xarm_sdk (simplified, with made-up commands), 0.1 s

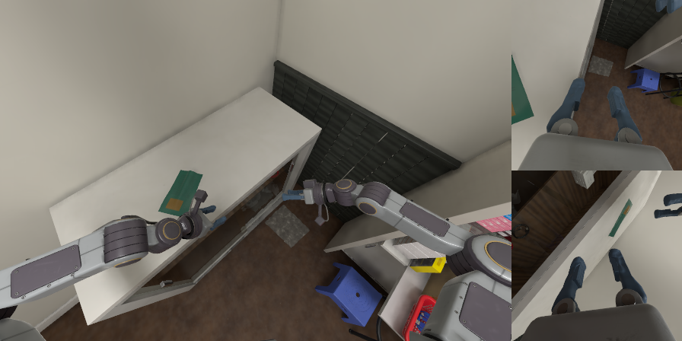R 433 -147 1041, 25 80 -54, -49 59 64, 35. L 380 100 1067, 41 -49 -77, -77 -64 0, 35. Base. Head -6 60. Camera 225 -8 1602, 49 -5 -87, -10 -99 0
right.set_servo_cartesian([432.9, -147.2, 1041.4, 130.2, 32.7, -172.8])
right.set_gripper_position(414)
left.set_servo_cartesian([380.5, 100.2, 1067.3, 179.9, -40.0, -50.0])
left.set_gripper_position(410)
base.move(0.0, 0.0, 0.0)
head.move(-5.8, 60.3)

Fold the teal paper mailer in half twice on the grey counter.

right.set_servo_cartesian([434.5, -145.1, 1042.0, 130.1, 32.7, -172.8])
left.set_servo_cartesian([382.0, 102.1, 1068.0, 180.0, -40.0, -50.1])
base.move(36.3, 28.7, 3.9)
head.move(-5.9, 60.3)
